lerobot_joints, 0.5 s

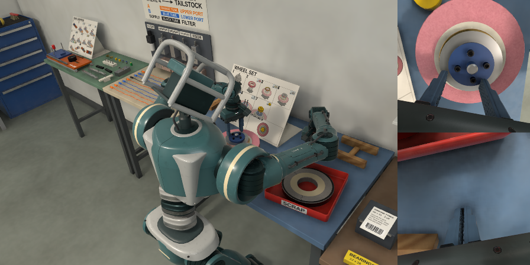R joints 83 19 -97 54 90 -78 25, 598 -154 12, 0 1 -100, -19 98 1, 4. L joints 88 39 -83 115 92 -96 -33, 392 125 141, -1 0 -100, -94 33 1, 54. Torso joints 369. Base. Camera -505 -693 1007, 53 63 -57, 70 -70 -13
{"right_j1.pos": 82.7, "right_j2.pos": 18.8, "right_j3.pos": -97.3, "right_j4.pos": 53.9, "right_j5.pos": 90.5, "right_j6.pos": -77.7, "right_j7.pos": 24.5, "right_grip.pos": 4, "left_j1.pos": 87.9, "left_j2.pos": 39.3, "left_j3.pos": -82.7, "left_j4.pos": 115.3, "left_j5.pos": 91.8, "left_j6.pos": -96.1, "left_j7.pos": -33.4, "left_grip.pos": 49, "t1.pos": 368.7, "forward.pos": 0.0, "left.pos": 0.0, "turn_left.pos": 0.0}

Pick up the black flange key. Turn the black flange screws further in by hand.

{"right_j1.pos": 89.2, "right_j2.pos": 22.1, "right_j3.pos": -97.0, "right_j4.pos": 61.4, "right_j5.pos": 91.9, "right_j6.pos": -82.3, "right_j7.pos": 24.6, "right_grip.pos": 0, "left_j1.pos": 87.7, "left_j2.pos": 33.6, "left_j3.pos": -82.7, "left_j4.pos": 121.7, "left_j5.pos": 92.1, "left_j6.pos": -96.1, "left_j7.pos": -21.4, "left_grip.pos": 50, "t1.pos": 369.9, "forward.pos": 0.2, "left.pos": -0.1, "turn_left.pos": 0.0}
